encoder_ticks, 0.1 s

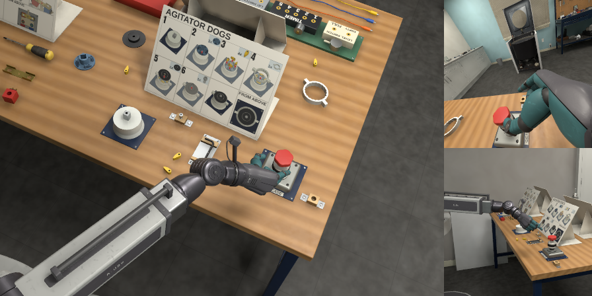R joints 10 85 38 131 37 -53, 733 -197 190, 83 2 -56, 2 -100 -2, 40, tips 15 7 122, 15 88 122, 6 36 86, -8 31 78, -18 32 70. Torso joints 617. Camera 64 -391 1377, 45 25 -86, 58 -81 7
2164,3015,38,3535,2468,1444,40,15,7,122,15,88,122,6,36,86,-8,31,78,-18,32,70,617

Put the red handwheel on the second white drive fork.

2168,3030,25,3551,2474,1424,41,15,7,122,15,88,123,6,36,86,-8,31,78,-18,32,70,617
